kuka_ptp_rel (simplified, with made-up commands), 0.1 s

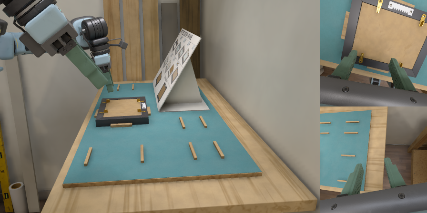R joints 137 64 -82 118 -89 81 41, 508 -269 278, 54 20 -82, 27 -96 -5, 42. L joints 105 59 -69 120 -98 98 63, 467 276 108, 18 0 -98, 7 -100 1, 64. Torso joints 417. Base. Camera 582 -718 384, 6 94 -34, 100 -7 -2

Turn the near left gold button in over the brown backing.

L: PTP_REL {A1 0.08, A2 -0.18, A3 0.11, A4 1.35, A5 -2.25, A6 -0.79, A7 0.32}
L: GRIP(82.7)
